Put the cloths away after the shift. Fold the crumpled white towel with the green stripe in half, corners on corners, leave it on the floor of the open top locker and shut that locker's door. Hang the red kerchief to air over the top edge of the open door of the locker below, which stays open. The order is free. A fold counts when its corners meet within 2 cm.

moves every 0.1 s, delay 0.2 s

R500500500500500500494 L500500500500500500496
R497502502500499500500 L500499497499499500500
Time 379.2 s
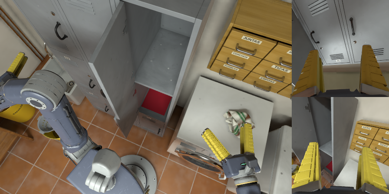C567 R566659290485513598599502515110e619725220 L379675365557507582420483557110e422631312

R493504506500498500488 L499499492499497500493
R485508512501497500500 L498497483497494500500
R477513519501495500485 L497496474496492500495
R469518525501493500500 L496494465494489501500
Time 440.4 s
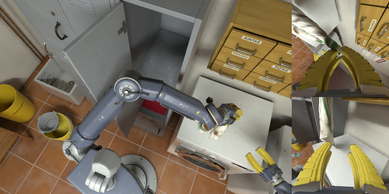C567 R649779285458521588590500543052e607779180 L608720322575561524540428557000e483665333

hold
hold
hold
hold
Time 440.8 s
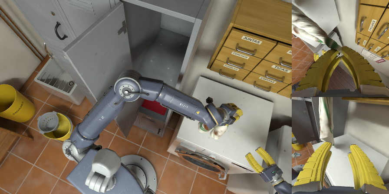C567 R649779285458521588590500543052e607779180 L608720322575561524540428557000e483665333

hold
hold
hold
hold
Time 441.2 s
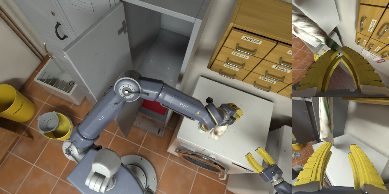C567 R649779285458521588590500543052e607779180 L608720322575561524540428557000e483665333

R500500500500500500497 L500500500500501500500
L501501498501502499500
R500501499501499500500 L502501497503503499500
R499501498501498501500 L503501493506505498500
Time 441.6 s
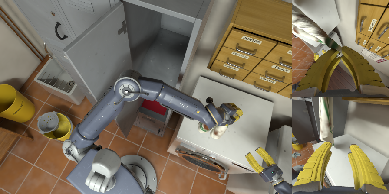C567 R649779285458521588590500543052e607779180 L608720322576561523541428556000e483665334

R499500499501497501497 L505501491509507496500
R499500499500496501500 L506502490511510495500
R499500498501496500500 L506502488512511495500
R498500498501496500500 L506502488512512495500
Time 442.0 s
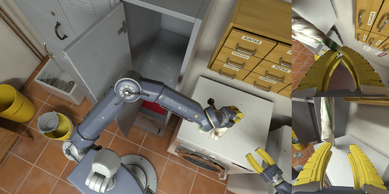C567 R649779284454520586588500547049e607779182 L610721319581554522542420543000e484665333

R498500497501495501497 L506501487513513496500
R498501498501495501500 L505500490513513497500
R498501498501495501500 L504500491512513497500
R498500498501496501500 L504500492512513497500e499505508
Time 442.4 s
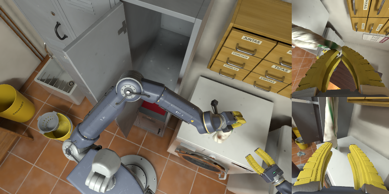C567 R648779283448518584585500553047e609778184 L612721314587546516543412519000e484667334

R498500498501496501497 L504500494512514498500e499500501
R498501498500496501500 L503499494512514498500e497494496
R498500498500495500500 L502498494512513499500e497492493
R498500498501495500500 L502499495512513499500e498492491
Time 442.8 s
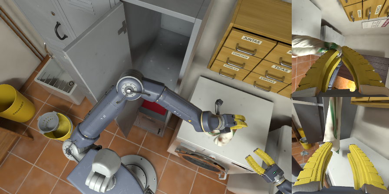C567 R647779282443516581582501558046e609778187 L614721310591540506541409495000e484667335

R499501498501496501497 L502498495512513500500e498491489
R499501497501496501500 L501499495512514500500e499492489
R498500497501496501497 L502499496512514500500
R498500498501495500500 L502499497513513501500
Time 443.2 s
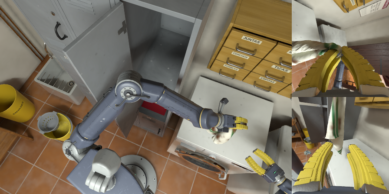C567 R647779281438515577578501562045e610777189 L615720308592539497537411474000e483665332

R498501498501495500500 L502498497513513501500
R498500498501495501500 L501498496513513501500
R498501498501496501497 L501499498513513501500
R498501498501496501500 L501499497513513502500
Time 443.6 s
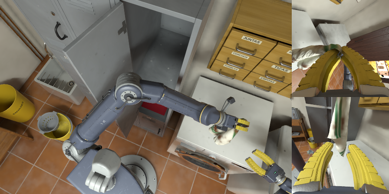C567 R646780280433513573573500568043e612776193 L615720307589542485529420448000e483663328

R498500498501496501500 L502499497513513502500
R499500498500496501500 L502499496513512501500
R499500498500496500500 L502499497512512501500
L502498497512512501500
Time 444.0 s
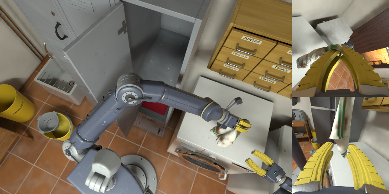C567 R645780279428511569569500572042e613775196 L616720306585548478519432429000e485664329

R499501500500498500500 L502498497512511501500
L501497496512510501500
R500500500 L502497496512510501500
L502497497511509501500
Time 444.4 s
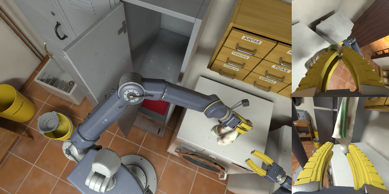C567 R645780279426511567567500574042e613774197 L617719304580553473508446416000e486667331

L502497497510508501500
L501497498507506500500
L501498499504503500500
L500499500502501500500
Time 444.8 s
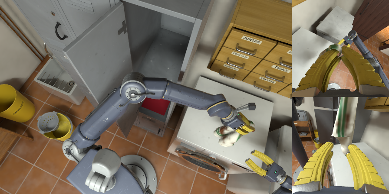C567 R645780279426511567567500574042e613774197 L617717303577558472498459409000e488670334

hold
hold
hold
hold
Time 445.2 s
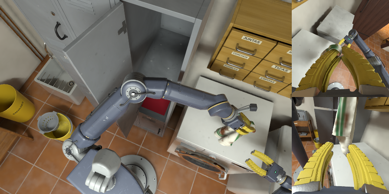C567 R645780279426511567567500574042e613774197 L617717303576558473497461408000e488670334

hold
hold
hold
hold
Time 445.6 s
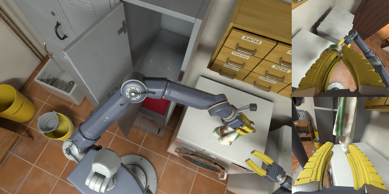C567 R645780279426511567567500574042e613774197 L617717303576558473497460408000e488670334

hold
hold
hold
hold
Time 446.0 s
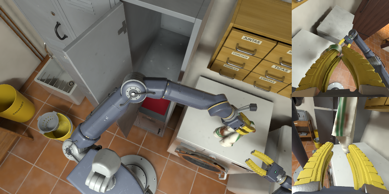C567 R645780279426511567567500574042e613774197 L617717303576558473497460408000e488670334

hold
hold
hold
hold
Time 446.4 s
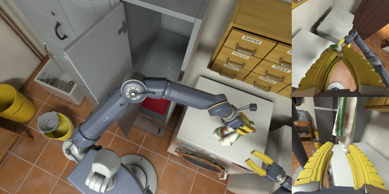C567 R645780279426511567567500574042e613774197 L617717303576558473497460408000e488670334

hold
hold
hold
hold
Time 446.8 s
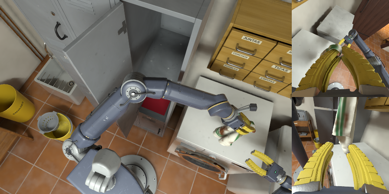C567 R645780279426511567567500574042e613774197 L617717303576558473497460408000e488670334

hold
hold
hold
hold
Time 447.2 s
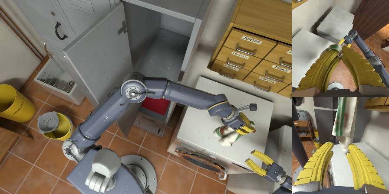C567 R645780279426511567567500574042e613774197 L617717303576558473497460408000e488670334

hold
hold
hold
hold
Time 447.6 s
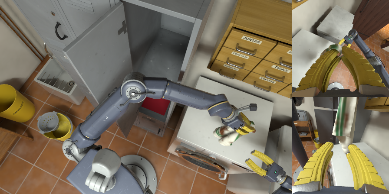C567 R645780279426511567567500574042e613774197 L617717303576558473497460408000e488670334

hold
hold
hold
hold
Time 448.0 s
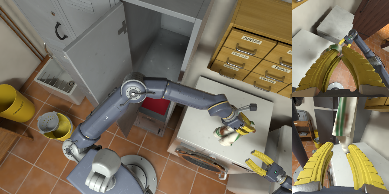C567 R645780279426511567567500574042e613774197 L617717303576558473497460408000e488670334

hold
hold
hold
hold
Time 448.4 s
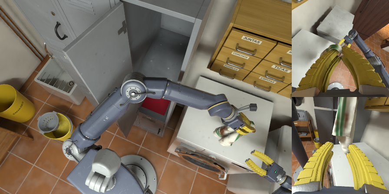C567 R645780279426511567567500574042e613774197 L617717303576558473497460408000e488670334

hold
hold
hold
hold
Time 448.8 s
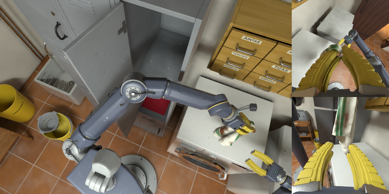C567 R645780279426511567567500574042e613774197 L617717303576558473497460408000e488670334

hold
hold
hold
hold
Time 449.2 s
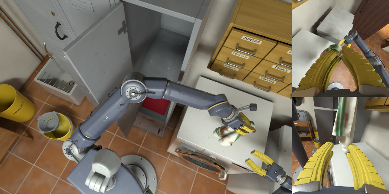C567 R645780279426511567567500574042e613774197 L617717303576558473497460408000e488670334

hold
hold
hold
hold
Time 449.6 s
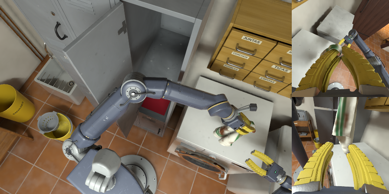C567 R645780279426511567567500574042e613774197 L617717303576558473497460408000e488670334

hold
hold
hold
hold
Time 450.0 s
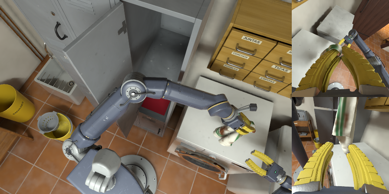C567 R645780279426511567567500574042e613774197 L617717303576558473497460408000e488670334

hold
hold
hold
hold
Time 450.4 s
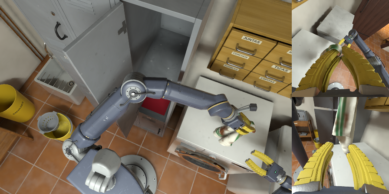C567 R645780279426511567567500574042e613774197 L617717303576558473497460408000e488670334

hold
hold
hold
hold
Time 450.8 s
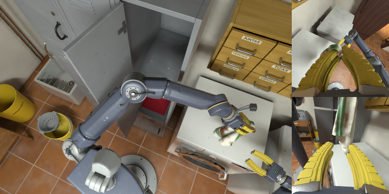C567 R645780279426511567567500574042e613774197 L617717303576558473497460408000e488670334

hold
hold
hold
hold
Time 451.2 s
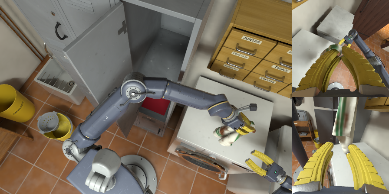C567 R645780279426511567567500574042e613774197 L617717303576558473497460408000e488670334

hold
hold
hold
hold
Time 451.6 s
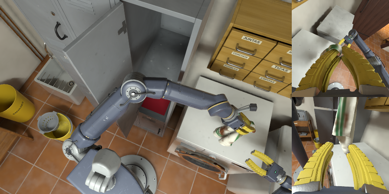C567 R645780279426511567567500574042e613774197 L617717303576558473497460408000e488670334

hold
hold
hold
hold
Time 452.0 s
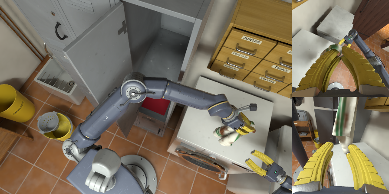C567 R645780279426511567567500574042e613774197 L617717303576558473497460408000e488670334

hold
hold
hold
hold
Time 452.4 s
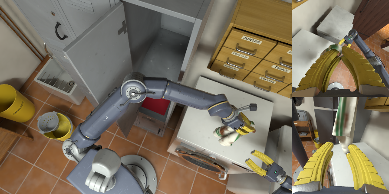C567 R645780279426511567567500574042e613774197 L617717303576558473497460408000e488670334

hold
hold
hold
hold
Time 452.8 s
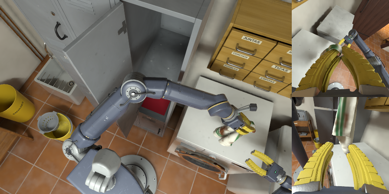C567 R645780279426511567567500574042e613774197 L617717303576558473497460408000e488670334

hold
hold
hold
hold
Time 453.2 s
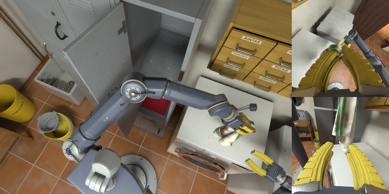C567 R645780279426511567567500574042e613774197 L617717303576558473497460408000e488670334

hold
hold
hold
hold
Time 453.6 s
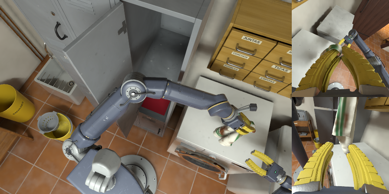C567 R645780279426511567567500574042e613774197 L617717303576558473497460408000e488670334

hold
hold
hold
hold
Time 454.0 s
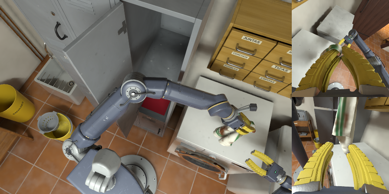C567 R645780279426511567567500574042e613774197 L617717303576558473497460408000e488670334

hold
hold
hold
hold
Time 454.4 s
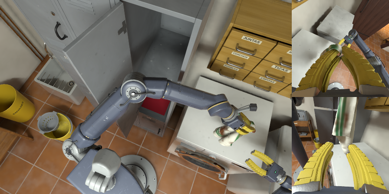C567 R645780279426511567567500574042e613774197 L617717303576558473497460408000e488670334

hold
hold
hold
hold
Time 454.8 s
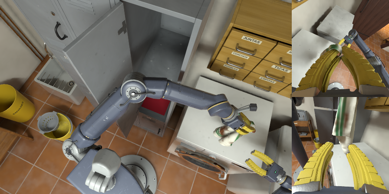C567 R645780279426511567567500574042e613774197 L617717303576558473497460408000e488670334

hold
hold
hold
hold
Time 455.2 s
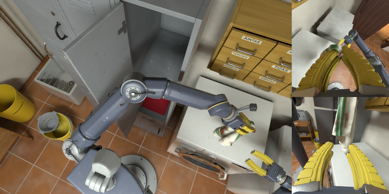C567 R645780279426511567567500574042e613774197 L617717303576558473497460408000e488670334

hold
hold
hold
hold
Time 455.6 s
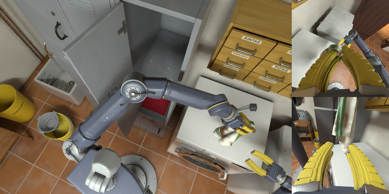C567 R645780279426511567567500574042e613774197 L617717303576558473497460408000e488670334

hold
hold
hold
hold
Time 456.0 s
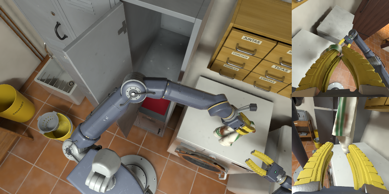C567 R645780279426511567567500574042e613774197 L617717303576558473497460408000e488670334

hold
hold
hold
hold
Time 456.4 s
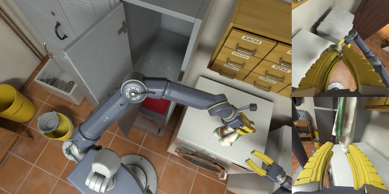C567 R645780279426511567567500574042e613774197 L617717303576558473497460408000e488670334

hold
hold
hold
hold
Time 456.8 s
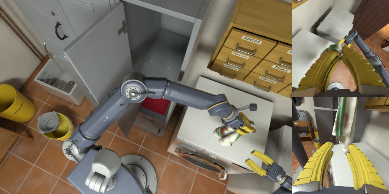C567 R645780279426511567567500574042e613774197 L617717303576558473497460408000e488670334

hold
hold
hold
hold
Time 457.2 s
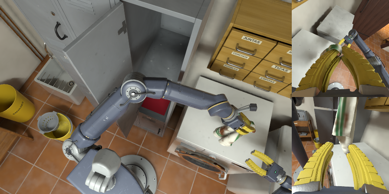C567 R645780279426511567567500574042e613774197 L617717303576558473497460408000e488670334

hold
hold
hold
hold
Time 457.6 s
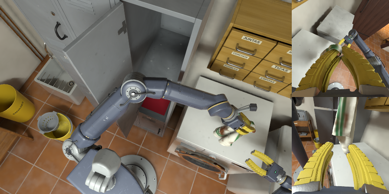C567 R645780279426511567567500574042e613774197 L617717303576558473497460408000e488670334

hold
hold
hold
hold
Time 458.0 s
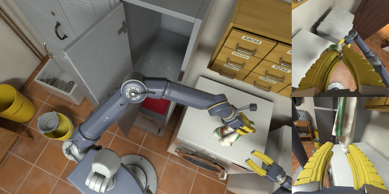C567 R645780279426511567567500574042e613774197 L617717303576558473497460408000e488670334

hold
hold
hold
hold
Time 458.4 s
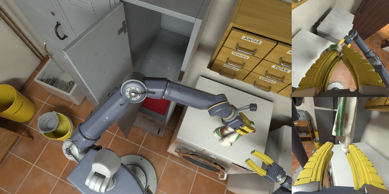C567 R645780279426511567567500574042e613774197 L617717303576558473497460408000e488670334

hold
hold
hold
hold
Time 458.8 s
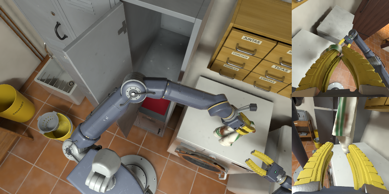C567 R645780279426511567567500574042e613774197 L617717303576558473497460408000e488670334

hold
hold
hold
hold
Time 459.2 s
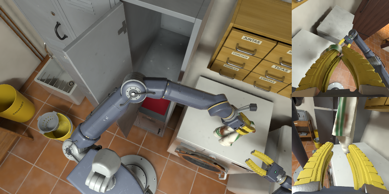C567 R645780279426511567567500574042e613774197 L617717303576558473497460408000e488670334

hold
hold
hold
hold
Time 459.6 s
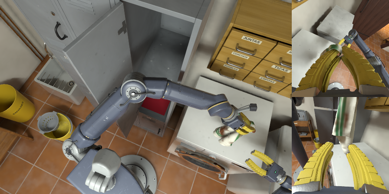C567 R645780279426511567567500574042e613774197 L617717303576558473497460408000e488670334

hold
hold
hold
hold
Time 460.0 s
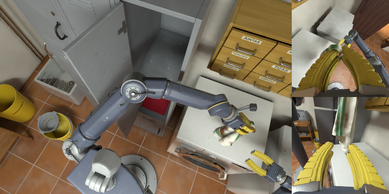C567 R645780279426511567567500574042e613774197 L617717303576558473497460408000e488670334

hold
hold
R500500500500500502497
R499500501500500504500
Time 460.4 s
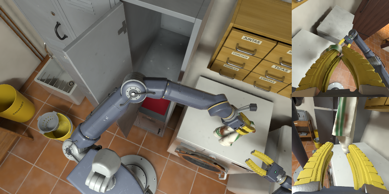C567 R645780279426511567567500574042e613774197 L617717303576558473497460408000e488670334

R499500502499500506500
R498499503498500508496
R498499505497500511500
R498500505496500514497
